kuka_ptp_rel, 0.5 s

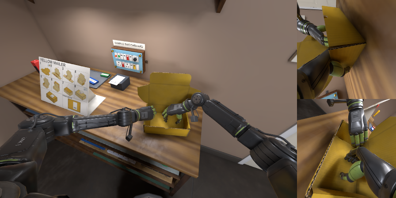R joints 60 22 -68 69 89 -62 -51, 530 -35 18, 2 1 -100, 8 100 1, 47, tips 15 16 124, 21 78 126, 4 78 125, -13 78 121, -27 80 109. L joints 55 45 -83 104 14 -36 -5, 547 123 27, 73 20 -65, -23 97 4, 22, tips 14 -42 123, 21 -80 125, 4 -77 125, -13 -73 121, -28 -76 109. Torso joints 454. Base. Head 12 43. Camera 100 17 588, 71 15 -69, 20 -98 0

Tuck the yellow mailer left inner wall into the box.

R: GRIP(47.3)
R: SET_thumb({thumb_x 1.3, thumb_y 0.5, thumb_z 1.0})
R: SET_index({index_x -0.1, index_y -1.2, index_z -0.8})
L: PTP_REL {A1 0.14, A2 -0.45, A3 0.11, A4 0.40, A5 -0.29, A6 -1.78, A7 0.02}
L: GRIP(6.9)
L: SET_thumb({thumb_x 1.0, thumb_y 0.6, thumb_z 0.5})
